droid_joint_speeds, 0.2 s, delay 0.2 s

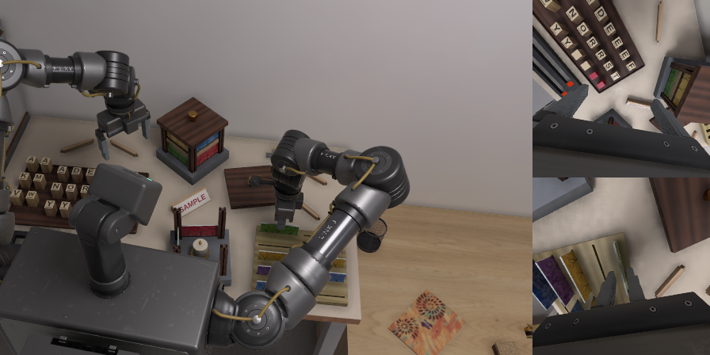R joints 115 35 -124 112 -65 12 -113, 496 -277 55, 0 0 -100, 100 10 0, 20. L joints 133 12 -130 96 -57 39 -138, 540 150 201, 0 0 -100, 78 -62 0, 110. Torso joints 720. Base. Camera -410 -260 1266, 65 3 -76, 15 -98 10

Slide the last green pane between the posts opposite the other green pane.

[-0.04, 0.00, -0.01, 0.01, 0.02, -0.05, 0.01, 0.82, 0.00, 0.00, 0.00, 0.01, 0.00, 0.00, 0.01, 0.00, 0.000, 0.000, 0.000, 0.00]
